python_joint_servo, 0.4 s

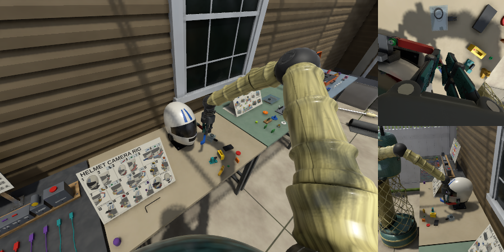R joints 113 30 27 81 -53 -47 -85, 856 -343 986, 1 0 -100, -94 -34 -1, 16. Torso joints 827. Base. Head -15 40. Camera 133 -23 1685, 74 -19 -64, -26 -97 0
arm.servo_j([1.974, 0.525, 0.464, 1.416, -0.925, -0.824, -1.483])
arm.gripper.move(0.016)
torso.move(0.827)
base.move(0.000, 0.000, 0.000)
head.move(-0.258, 0.699)

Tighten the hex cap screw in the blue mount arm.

arm.servo_j([1.911, 0.584, 0.612, 1.391, -1.053, -0.914, -2.270])
torso.move(0.825)
